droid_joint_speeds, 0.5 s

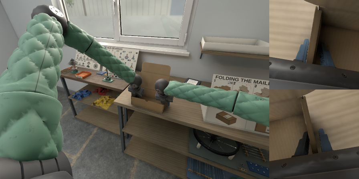R joints 87 0 -99 82 -119 82 -105, 813 268 790, 44 -7 -89, 17 -97 16, 25. L joints -48 132 16 109 71 -42 70, 773 501 781, 38 22 -90, 15 -97 -17, 27. Torso joints 543. Base. Camera 133 59 1325, 69 50 -52, 58 -81 0

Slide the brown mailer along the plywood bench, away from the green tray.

[-0.03, -0.02, -0.03, -0.03, -0.02, -0.01, 0.01, 0.83, 0.00, 0.00, 0.00, -0.01, 0.01, 0.00, 0.00, 0.76, -0.001, 0.000, 0.000, 0.000]
